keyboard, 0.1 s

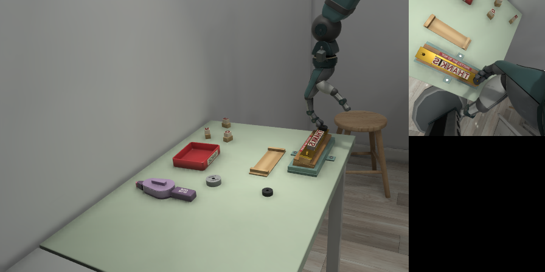R 321 372 958, 43 80 -41, -58 59 56, 82, tips 15 -3 124, 22 95 125, 4 95 125. Base. Camera 473, -4 39 92, 100 10 0

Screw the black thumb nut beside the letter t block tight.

> d3 w7 q12 x3
